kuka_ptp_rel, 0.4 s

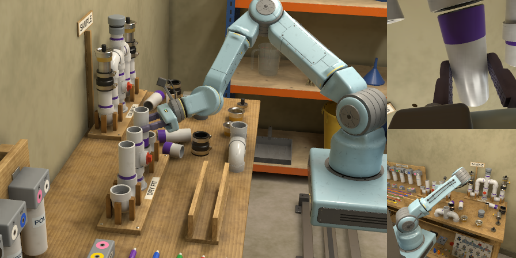R joints 41 59 60 121 6 -51 147, 664 87 160, 88 41 -24, -42 91 0, 41. Torso joints 446. Base. Camera 320 1687 903, 11 -90 -42, -99 -14 3

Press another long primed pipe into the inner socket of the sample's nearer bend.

PTP_REL {A1 -0.21, A2 2.18, A3 -0.69, A4 -0.02, A5 -0.83, A6 -1.40, A7 -0.42}
GRIP(26.0)
